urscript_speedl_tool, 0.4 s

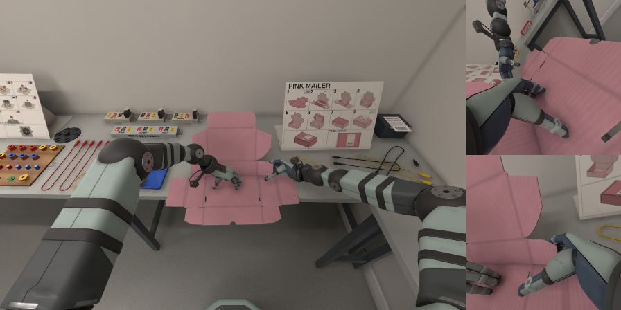R 135 601 470, -88 47 -1, 14 28 95, 81, tips 13 -11 103, 18 88 104, 3 90 105, -11 90 102. L -27 633 420, 3 100 1, -100 3 1, 81, tips 15 8 104, 19 -81 106, 2 -90 105, -11 -90 102. Base. Head 0 47. Camera 1446, 0 73 68, 100 0 0

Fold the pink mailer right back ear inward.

speedl(in_tool([-0.014, -0.053, -0.016, 0.01, 0.00, -0.01]), a=5) # right
rq_move(0) # right
set_thumb([0.000, 0.000, 0.000]) # right
set_index([0.000, 0.000, 0.000]) # right
set_middle([0.000, 0.000, 0.000]) # right
set_ring([0.000, 0.000, 0.000]) # right
speedl(in_tool([0.000, 0.000, 0.000, 0.00, 0.00, 0.00]), a=5) # left
rq_move(43) # left
set_thumb([-0.003, 0.007, -0.004]) # left
set_index([-0.003, -0.004, -0.002]) # left
set_middle([0.003, 0.002, 0.000]) # left
set_ring([0.000, 0.000, 0.000]) # left
set_base([0.000, 0.000, 0.000])
set_head([0.00, 0.00])
